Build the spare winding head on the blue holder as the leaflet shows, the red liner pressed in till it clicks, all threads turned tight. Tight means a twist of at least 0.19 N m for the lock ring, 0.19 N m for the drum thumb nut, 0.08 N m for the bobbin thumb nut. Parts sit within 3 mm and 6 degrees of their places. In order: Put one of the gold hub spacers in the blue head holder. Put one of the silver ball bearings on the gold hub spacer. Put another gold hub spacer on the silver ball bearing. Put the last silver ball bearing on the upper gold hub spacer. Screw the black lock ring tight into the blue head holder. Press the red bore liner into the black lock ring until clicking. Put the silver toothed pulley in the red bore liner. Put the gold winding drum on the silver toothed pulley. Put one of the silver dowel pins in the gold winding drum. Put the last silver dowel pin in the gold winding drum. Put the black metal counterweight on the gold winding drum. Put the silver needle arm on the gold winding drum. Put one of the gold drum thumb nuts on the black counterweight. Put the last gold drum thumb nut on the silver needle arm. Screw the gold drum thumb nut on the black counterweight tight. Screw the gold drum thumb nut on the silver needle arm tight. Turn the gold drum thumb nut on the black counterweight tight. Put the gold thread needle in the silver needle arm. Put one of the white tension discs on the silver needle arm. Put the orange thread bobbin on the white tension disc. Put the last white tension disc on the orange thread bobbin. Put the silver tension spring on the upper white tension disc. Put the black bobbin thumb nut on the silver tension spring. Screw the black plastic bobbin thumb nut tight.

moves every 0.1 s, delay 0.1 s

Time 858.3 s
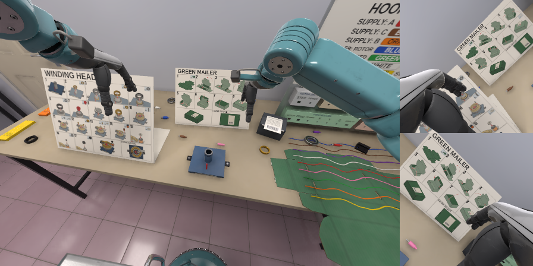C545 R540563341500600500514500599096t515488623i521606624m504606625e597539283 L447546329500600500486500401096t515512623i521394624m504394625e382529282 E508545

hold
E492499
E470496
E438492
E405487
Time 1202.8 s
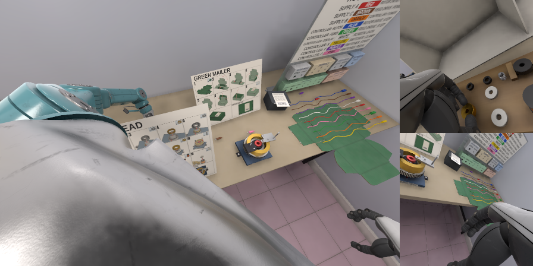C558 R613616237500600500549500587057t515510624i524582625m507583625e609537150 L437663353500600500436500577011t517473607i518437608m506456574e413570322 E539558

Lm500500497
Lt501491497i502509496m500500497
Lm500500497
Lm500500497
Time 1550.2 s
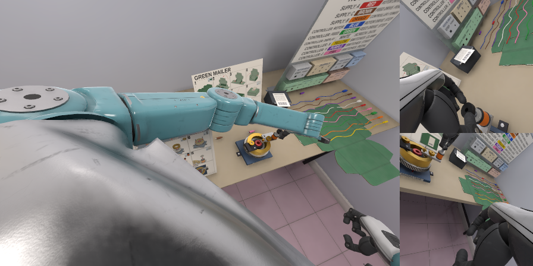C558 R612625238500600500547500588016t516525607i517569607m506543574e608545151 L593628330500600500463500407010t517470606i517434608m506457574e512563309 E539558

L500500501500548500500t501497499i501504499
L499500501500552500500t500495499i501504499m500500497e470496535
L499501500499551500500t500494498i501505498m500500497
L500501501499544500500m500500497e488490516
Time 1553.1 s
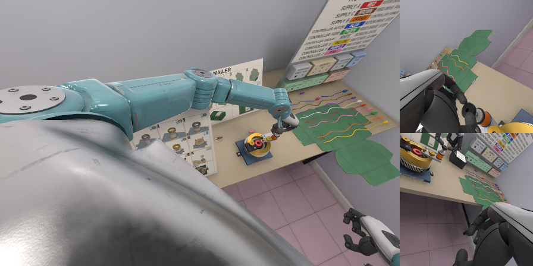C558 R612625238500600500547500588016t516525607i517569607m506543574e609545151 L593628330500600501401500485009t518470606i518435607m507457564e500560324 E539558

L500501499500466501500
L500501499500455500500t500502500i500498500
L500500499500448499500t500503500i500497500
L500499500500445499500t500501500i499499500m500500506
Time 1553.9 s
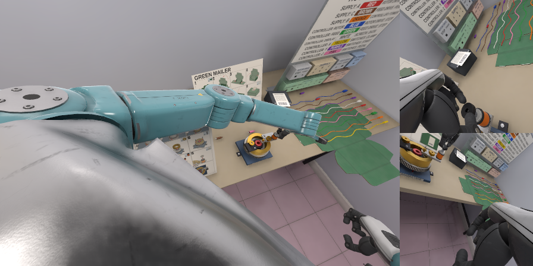C558 R612625238500600500547500588016t516525607i517569607m506543574e608545151 L593628330500600500471500404010t517469607i517433607m507457573e514562306 E539558

L500501502500531500500t501499498i501504499m500500499
L500501502500546501500t500498498m500500497e469499538
L499500501500552501500t500496498i501504499
L499500501499551500500t500495498i501504499m500500497e477492528
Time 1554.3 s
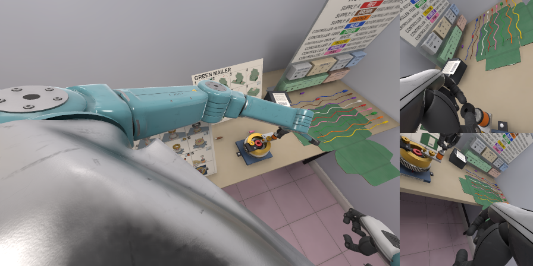C558 R612625238500600500547500588016t516525607i517569607m506543574e609545151 L593629330499600501430500429010t518470606i518434607m507457572e504562320 E539558

L500500501499545500500t500494498i501505498m500500497
L500500501500537499500i500506498m500500497
L501500501500521499500t500496499i500503499m500500499
L501500501500497500500t500500499i500501500m500500502e501496501
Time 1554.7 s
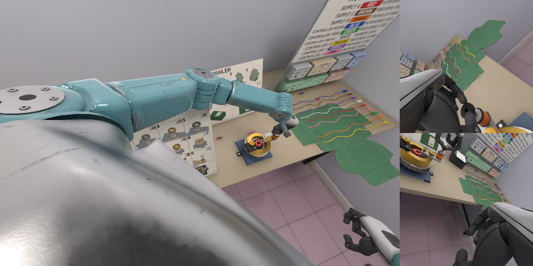C558 R612625238500600500547500588016t516525607i517569607m506543574e609545151 L593629330500600501402500479009t518470606i518434607m507457568e500560324 E539558

L500500500499475500500t500501500i501499500e503502497
L500500500500458500500t500502500i500498500
L500500500500448500500t500503500i500497500
L501499499501445499500
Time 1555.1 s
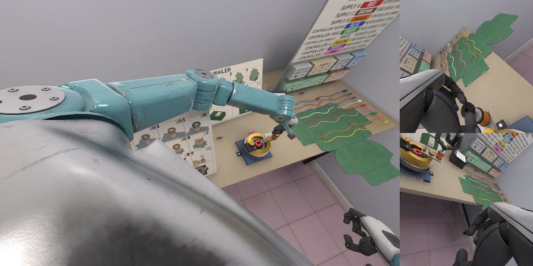C558 R612625238500600500547500588016t516525607i517569607m506543574e609545151 L593629330499600500418499442011t518471606i518433607m507457571e504562319 E539558

L500500498501449499500t500495500i500504500m500500504
L500500499501460500500t500495501i500504501
L500500499500479501500i500504501
L500500500500503501500t500501500i500501500
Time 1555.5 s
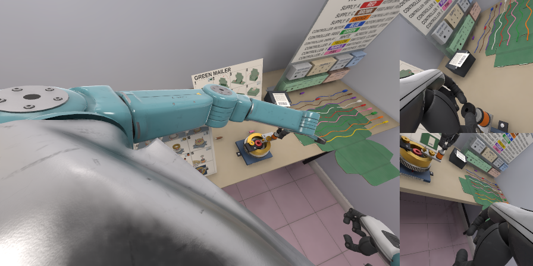C558 R612625238500600500547500588016t516525607i517569607m506543574e608545151 L593628330500600500470500405010t518470607i518434608m507457574e514562306 E539558

L500501500500525500500t500498498i500504498m500500498
L499501501500542500500t500495496i501507496m500500497
L499500500500550500500t500493496i501508496e468498537
L500500500500552500500t500492496i501509496m500500497
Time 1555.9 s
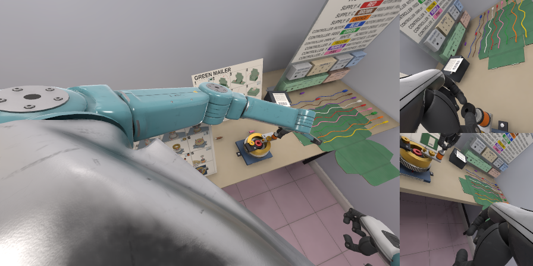C558 R612625238500600500547500588016t516525607i517569607m506543574e609545151 L593629330499600500435500424009t518470606i517435608m507457572e504563318 E539558

L500500500500548500500t500492497m500500497e484489521
L500500500499540500500m500500497
L501500501499527499500t500494498i501506498
L500500501500504499500t499498499i500502499m500500501
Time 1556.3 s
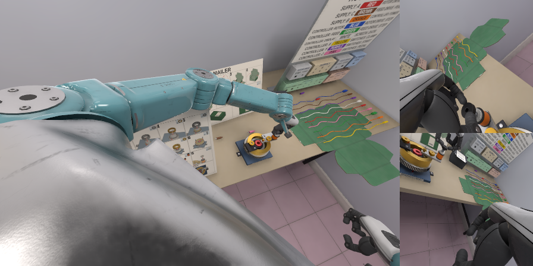C558 R612625238500600500547500588016t516525607i517569607m506543574e609545151 L593629330499600501403499477009t519470606i517435608m507456569e500561324 E539558

L500500500500482500500t499501500i500499500m500500502
L500501500500463500500t499502500i500498500
L500501499500452500500t500503501i500497500
L500499499500447500500t500503500i500497500
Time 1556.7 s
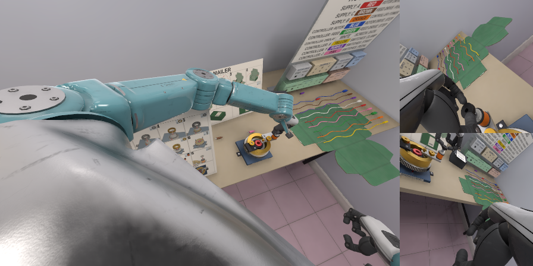C558 R612625238500600500547500588016t516525607i517569607m506543574e609545151 L593629330499600500415500448011t518471606i517434608m507457570e503562321 E539558

L500499499501447500500t499497500i499500500m500500504
L500499499501455500500t500495499i499500500
L500500499501469500500
L500500500501493500500t500497500
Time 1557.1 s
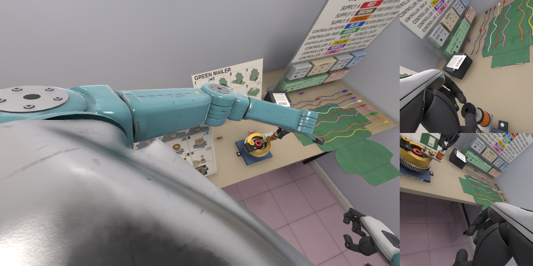C558 R612625238500600500547500588016t516525607i517569607m506543574e608545151 L593629330500600500467500406010t518470606i517432608m507457574e514563306 E539558

L500500500501517500500t500501499i501502499e488500519
L500501501500537500500t500498498i501505498m500500497
L499501502500549501500t500495497i501508497
L499500501500552501500t500493497m500500497
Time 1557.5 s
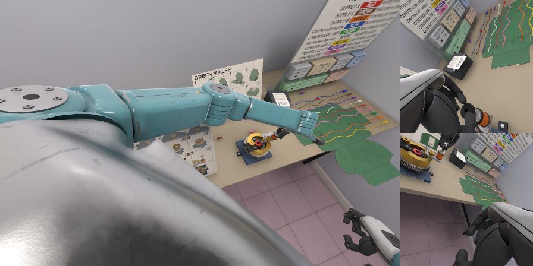C558 R612625238500600500547500588016t516525607i517569607m506543574e609545151 L593629330500600501440500420010t518470606i518434607m507456573e505563317 E539558

L500500500499550500500t500492497i501507498m500500497e480490525
L501500500499544500500m500500497
L500500501499535499500t499493497
L501500501500515499500t499497499i501503499m500501500
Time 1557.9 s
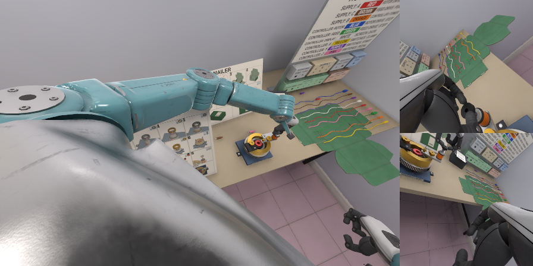C558 R612625238500600500547500588016t516525607i517569607m506543574e609545151 L593628330499600501404499474009t520470606i517435607m507456569e500560324 E539558

L500500502500494499500t499501500i500499499m500500502
L500500501500475500500t499502500i500498499
L499500501500462500500t499503501i499497500e509500492
L500500499500456500500t499504500i499497500
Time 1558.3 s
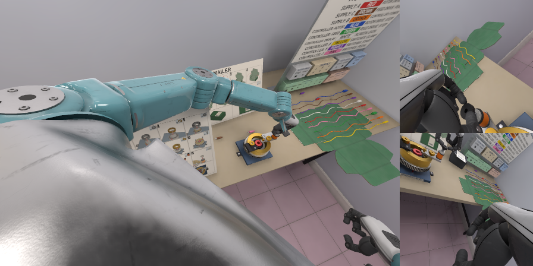C558 R612625238500600500547500588016t516525607i517569607m506543574e609545151 L593629330499600501409500459011t520471606i518434607m507457571e501560323 E539558

L501499499500455500500t498501500i500500501m500500504
L500500499500461500500t498495500i500504501
L500500499501470500500t499495500
L500500499501482500500i501505500
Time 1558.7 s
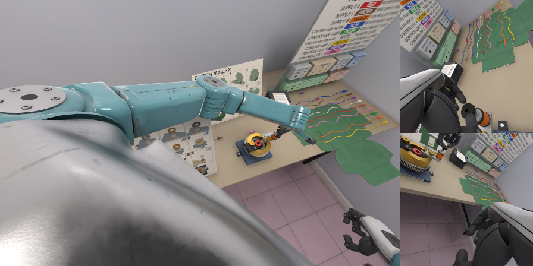C558 R612625238500600500547500588016t516525607i517569607m506543574e608545151 L593629330500600500447500415010t518471606i517434608m507457574e509562313 E539558

Lt500501499i500501499
L499501499500498500500t501498498i501504498m500500498
Lt501497498i501505498m500500497
Lt500498499i500503499
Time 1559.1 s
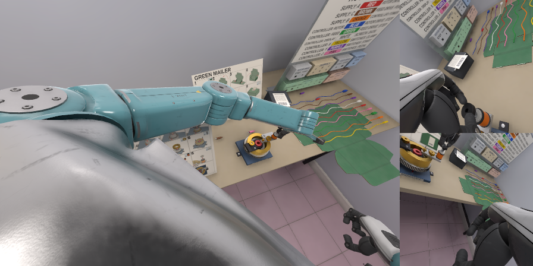C558 R612625238500600500547500588016t516525607i517569607m506543574e609545151 L593628330500600501458501409010t518470606i518435607m507457574e511562311 E539558

Li500504499m500500497
L500500499500502500500t500497499m500500497
L500500499500504500500i501505498m500500497
L500501499500508500500t500495498i501506498m500500497
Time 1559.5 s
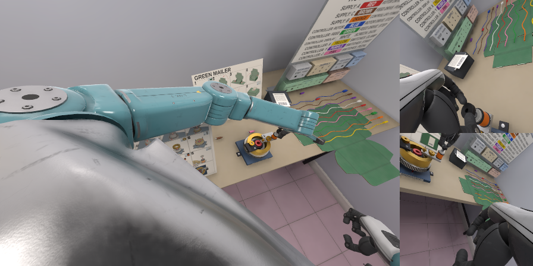C558 R612625238500600500547500588016t516525607i517569607m506543574e608545151 L593628330500600501456501410010t518470606i517435608m507456570e510562312 E539558

L500501500500512501500t500494498i501507498
L500500500500518501500i501508497m500499498e489497515
L500501500500523500500t499493497m500499498
L499501501499525500500t499492496i502509496
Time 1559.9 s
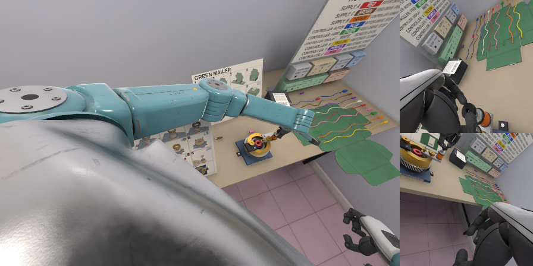C558 R612625238500600500547500588016t516525607i517569607m506543574e609545151 L593628330499600501439501421010t520470607i517435608m507456567e506561317 E539558

L499501501499524500500t498491496m500500498
L500501501500520500500
L500500501500515500500t497491496i502510495
L499500502500508500500
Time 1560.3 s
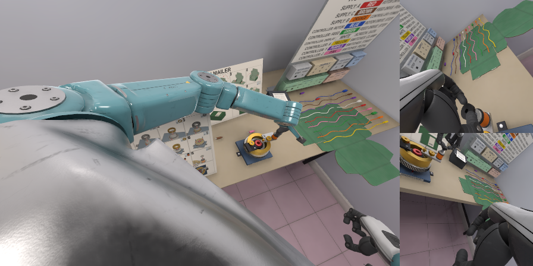C558 R612625238500600500547500588016t516525607i517569607m506543574e609545151 L593628330500600501417500444009t521470606i518435608m507456565e502561322 E539558

Lt497490495i502511494m500499498
hold
hold
L499501502500497500500t497494497i501508496
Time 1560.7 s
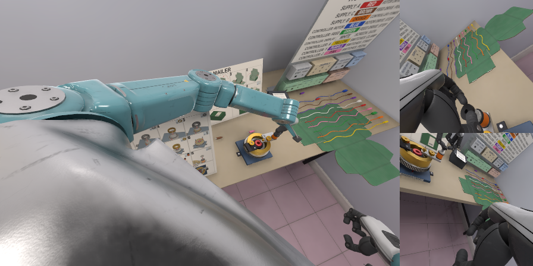C558 R612625238500600500547500588016t516525607i517569607m506543574e609545151 L593628330500600501415500447010t521470606i518435608m507455563e502561322 E539558

L499500502500492500500t499499499i500502499m500500501
L499500501500483500500t500501500i500499500e508499493
L499501500500474500500t500502500i500498500
L499500499500469500500t501503500i500497500
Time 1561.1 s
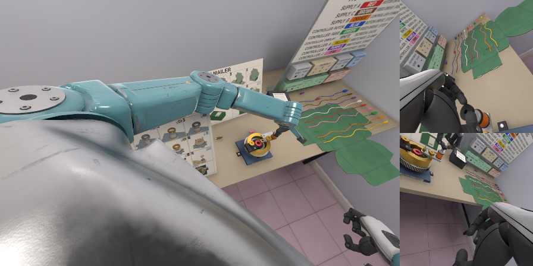C558 R612625238500600500547500588016t516525607i517569607m506543574e609545151 L593629330499600501429500429011t520470606i518434608m507455564e505561319 E539558

L500500498500470500500t497497501i500501500m500502510
L500500499500478500500t497495500i500501499
L500500499500487500500t497495500
L500500500501494500500
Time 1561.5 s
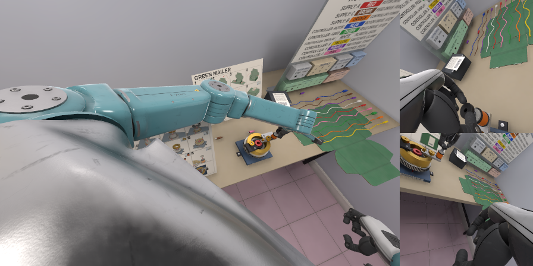C558 R612625238500600500547500588016t516525607i517569607m506543574e608545151 L593628330500600500456500410008t518468607i517433608m507457573e510562312 E539558

Lt500501499i500503499
L500500500500499500500t501497498i501507498m500500498
L500500500500501500500t501493496i502510496m500500497
L500500499500507500500t501491496i502511496m500500497
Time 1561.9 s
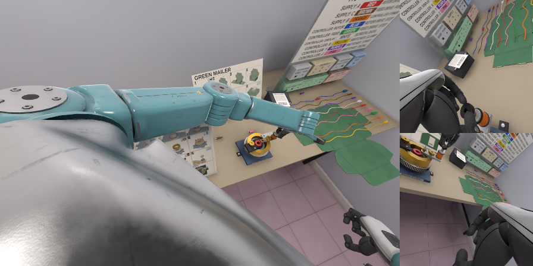C558 R612625238500600500547500588016t516525607i517569607m506543574e608545151 L593628330499600501458500409009t518469606i518434608m507457572e511562311 E539558

L500500499500513500500t501490495m500500497
L500500500500519500500m500500497e487497517
L500500500500523500500m500500497
L500500501500525500500i502510495m500500497
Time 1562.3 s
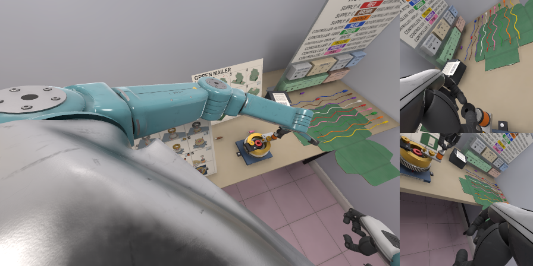C558 R612625238500600500547500588016t516525607i517569607m506543574e609545151 L593628330500600501436501423009t521469606i517434608m507457569e507561317 E539558

L500500501499524500500
L500500501499521500500m500500497
L500500502500516500500
L499500502500509500500
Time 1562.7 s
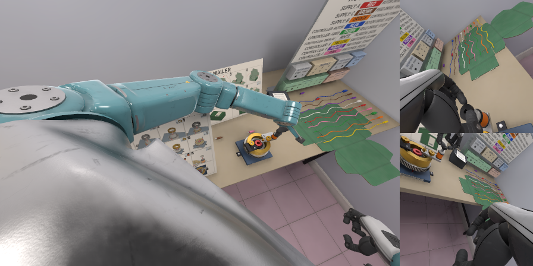C558 R612625238500600500547500588016t516525607i517569607m506543574e609545151 L593628329500600501416500445007t521468606i518435608m507457565e502561322 E539558

Lt496491496i502510495m500499498
hold
hold
L499500503500497500500t498496498i501505498
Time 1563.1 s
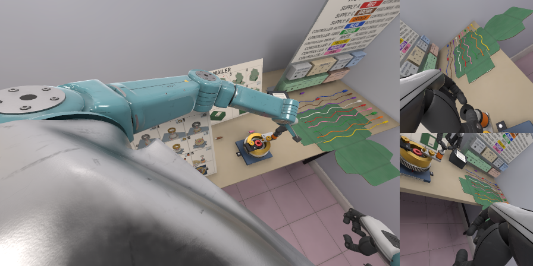C558 R612625238500600500547500588016t516525607i517569607m506543574e608545151 L593628329500600500415500448008t522468606i518435608m507456563e502561322 E539558

L499500503500492500500t501500500i500501500m500501501
L499501503500482500500t500501500i500499500
L499501501500474500500t500502500i499498500e513500488
L499500500500469500500t500503501i500497500
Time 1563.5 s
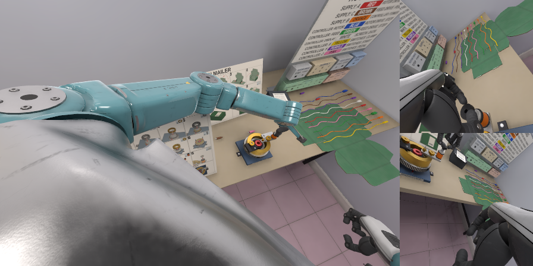C558 R612625238500600500547500588016t516525607i517569607m506543574e609545151 L593629330499600500429500429009t522469606i517434608m507457564e505561319 E539558

L500499499501470500500t496498500i500501500m499500510
L500500499501478500500t496495500i500501500
L500500499501487500500i500501500
L500500500500494500500t498500500m500499503
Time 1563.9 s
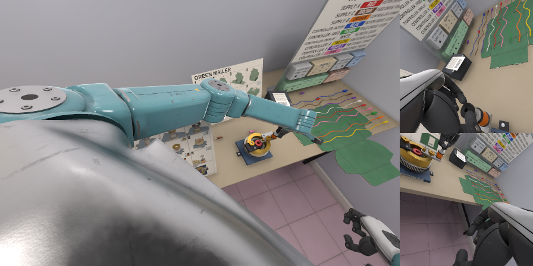C558 R612625238500600500547500588016t516525607i517569607m506543574e609545151 L593628330500600501456500410008t518468607i517433608m506457574e511562312 E539558

Lt500497497i501506497m500500499
Lt501492495i502511495m501500497
Lt501488493i502513494
L500500500500506500500m500500497
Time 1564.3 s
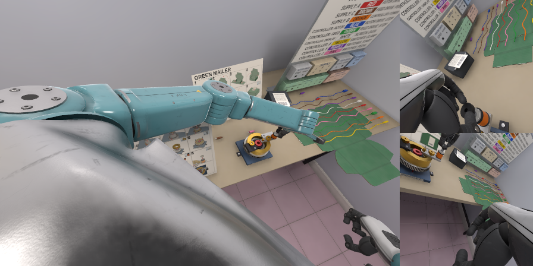C558 R612625238500600500547500588016t516525607i517569607m506543574e609545151 L593628330500600500458500409008t518469607i518434607m507457572e511562311 E539558

L500500500500513500500m500500497
L500500500500519500500t501491496i502509497m500500497
L500500500500523500500t500490495i502510496m500500497
L500500501500525500500t499489494i502511495m500500497
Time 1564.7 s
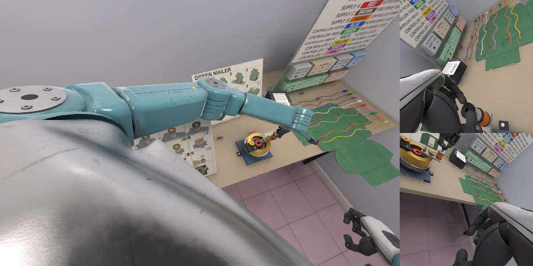C558 R612625238500600500547500588016t516525607i517569607m506543574e609545151 L593628330500600501437500423008t521469607i517434608m507457568e506562317 E539558

L500500501500524500500t498487493i502512494m500500497e487495515
L500500501500521500500t497488494m500500497
L500500501500516500500m500500497
L500500502500509500500m500499498
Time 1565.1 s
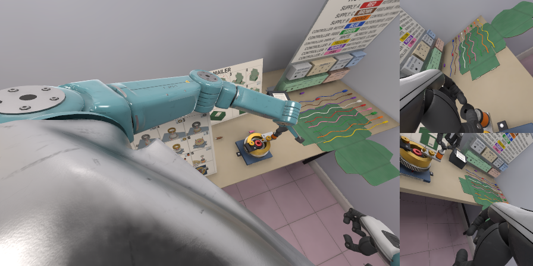C558 R612625238500600500547500588016t516525607i517569607m506543574e609545151 L593628330500600501417500445007t522468606i517435608m506457565e502561322 E539558

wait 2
Lt497491496i502509496m500499499
Lt499497499i501503499m500500499
L499500502500500500500t500501500i500499500m500501500
Lt500502500m500501501
Lt499503501i499497500
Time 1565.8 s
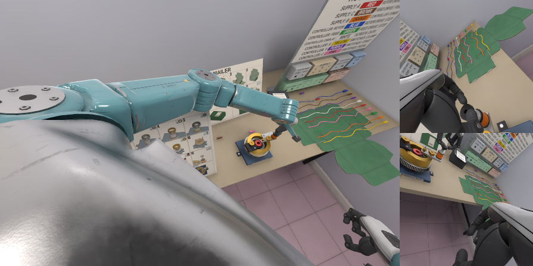C558 R612625238500600500547500588016t516525607i517569607m506543574e609545151 L593628330500600501415500448008t523468606i518434608m506456563e502561322 E539558

L500500501t499503500i499497500
Lt498507500i499495500m500500502
Lt497507500m500500506
Lt497506500i500498500m500501507
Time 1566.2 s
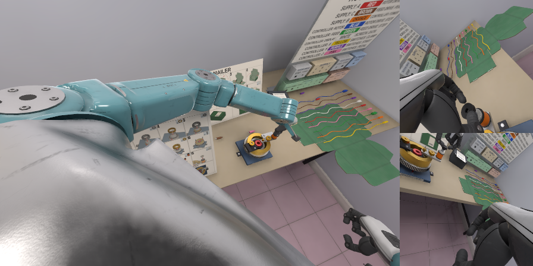C558 R612625238500600500547500588016t516525607i517569607m506543574e609545151 L593628330500600501415500448015t521473607i517430608m506456565e502561322 E539558

Lt497503500m500500506
L500500500500499500500m500500505
L500500500500492500500t498500500
L500500500500483500500
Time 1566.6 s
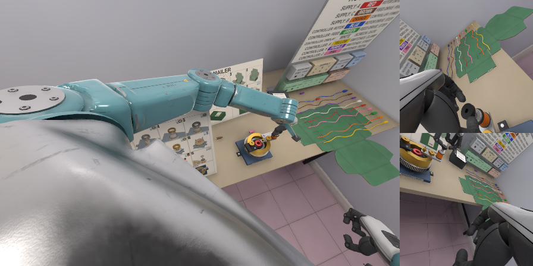C558 R612625238500600500547500588016t516525607i517569607m506543574e609545151 L593628330500600501416500446019t518477607i517429608m506457572e502561322 E539558

L500501500500471500500m500500501
L500501500500463500500
L499500500500466500500m500500501
L499499500500474500500
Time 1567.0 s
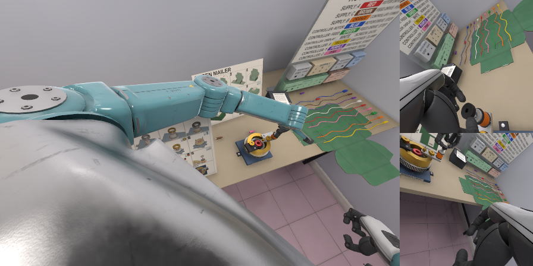C558 R612625238500600499547500588016t516525607i517569607m506543574e609545151 L593629330500600500446500416019t517477607i517429608m506457574e509563313 E539558

L499500500500485500500
hold
hold
hold
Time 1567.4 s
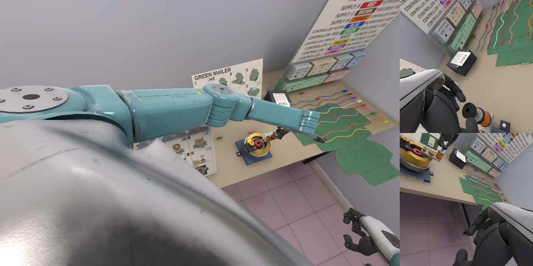C558 R612625238500600500547500588016t516525607i517569607m506543574e609545151 L593628331500600500462500407019t517477607i517429608m506457574e512562310 E539558

L500497500t499505500i499495500e501495503
L500493500t499506500i499494500
L498486501500501500500
L495479502t500503500
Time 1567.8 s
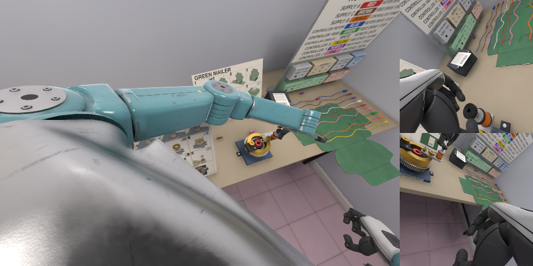C558 R612625238500600500547500588016t516525607i517569607m506543574e609545151 L592626331500600500462500408026t516481607i516424608m506457574e511560312 E539558

L489470503500502500500
L484463504500504500500
L478459504500506501500
L474458503500507501500e473480532
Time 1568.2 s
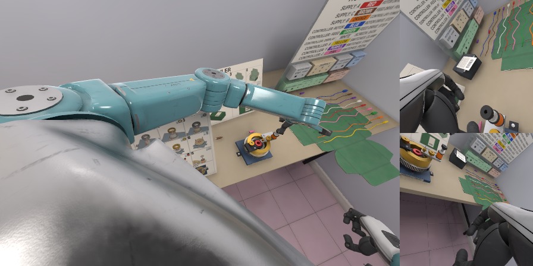C558 R612625238500600500547500588016t516525607i517569607m506543574e609545151 L587613332500600501458501409028t516483607i516423608m506457574e503555324 E539558

L470463499500508500500e470481530
L466471494500508501500
L461483489499509501500
L458494485499510501500
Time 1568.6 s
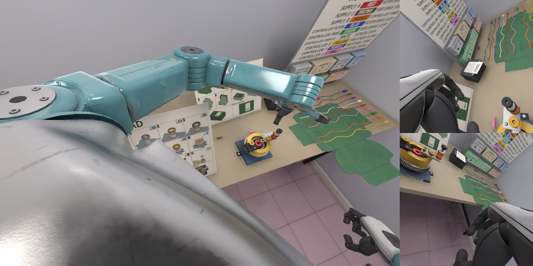C558 R612625238500600500547500588016t516525607i517569607m506543574e609545151 L574599331500600501448501415028t516483607i516423608m506457574e490550335 E539558

L458502485499509501500
L462505487499507501500
L471506490499505501500
L481505493500504501500e485499505
